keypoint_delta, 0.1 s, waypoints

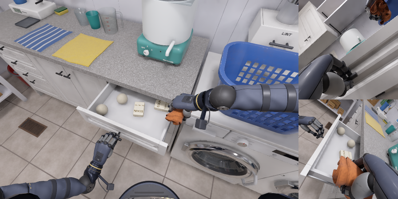R 119 527 296, 0 100 0, -83 0 56, 20, tips 15 28 125, 21 63 126, 4 63 125, -13 58 122, -28 59 109. L -163 693 265, 36 44 82, -18 90 -40, 3, tips 15 -41 124, 21 -60 125, 3 -58 125, -13 -60 122, -27 -56 109. Base. Head 0 54. Camera 727, 0 81 59, 100 0 0

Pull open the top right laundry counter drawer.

R498500500497500502504500497t500502500i500499499m500500499r500501499l500500500 L499500499501496502499504498t504471485i499514494m501510495r501506498l500500500 B500500500 E497498
